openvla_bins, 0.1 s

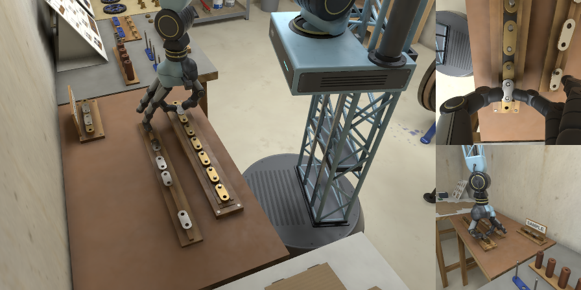R -120 -112 1058, -4 75 66, -93 22 -29, 14, tips 0 -21 158, 30 110 168, 0 17 160, -30 114 166. Camera 672, -1 -74 -67

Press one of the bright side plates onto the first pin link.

128 128 128 128 128 128 0 128 128 128 128 128 128 128 128 128 128 128 128
